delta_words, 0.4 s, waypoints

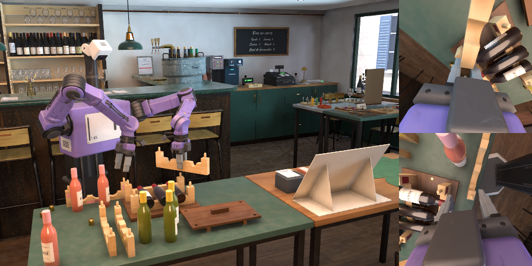R -384 547 1689, -19 96 -19, -71 0 70, 61. L -96 542 1696, 0 100 0, -49 0 -87, 24. Base. Camera 1507, 0 22 98, 100 2 0

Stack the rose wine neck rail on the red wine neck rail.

R left 85 up 18 near 16 tipnear 2 cw 24 tipleft 3 L left 103 up 1 near 22 ccw 40 close 24 B500500500
